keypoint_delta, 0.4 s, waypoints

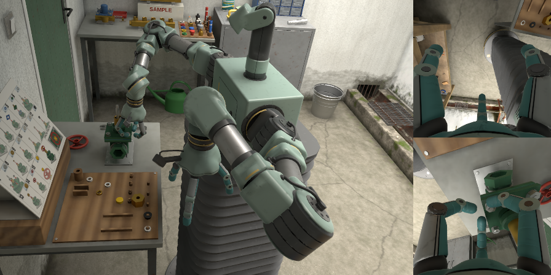R -225 854 1207, -10 99 7, -79 -12 60, 26, tips 0 -19 132, 26 2 133, -16 9 132. L 28 602 625, 0 100 0, -73 0 68, 142, tips 0 82 147, 71 -41 147, -71 -41 147. Base. Camera 967, 5 57 82, 100 -9 0

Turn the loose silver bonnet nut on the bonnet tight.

R470502483497499503505500499t500499499i489508499m500501501 L498500502501500500501499500 B500500499
